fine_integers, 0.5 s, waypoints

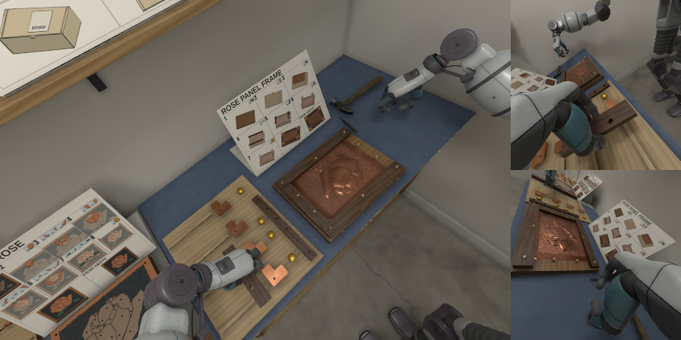R 682 -345 905, 0 0 -100, 53 85 1, 11, tips 24 36 133, 26 81 135, 8 54 93. L 506 401 890, 0 -2 -100, -12 99 -2, 35, tips 22 -30 153, 30 -85 154, 5 -86 154. Base. Camera 341 328 1607, 52 -16 -84, -52 -84 -16
68156,-34513,90537,8607,30177,68,1130,2402,3575,13321,2585,8085,13506,847,5405,9298,50618,40079,88977,-1812,31351,-311,3470,2168,-3042,15279,3013,-8529,15406,545,-8576,15392,0,0,0

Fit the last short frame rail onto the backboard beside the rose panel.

68151,-34549,90489,8609,30182,70,1140,2369,3538,13346,2571,8088,13509,847,5410,9314,54413,21988,92378,-1808,31380,-322,2015,2346,-4707,14828,2991,-7353,15113,563,-7911,15196,-16,-13,-1
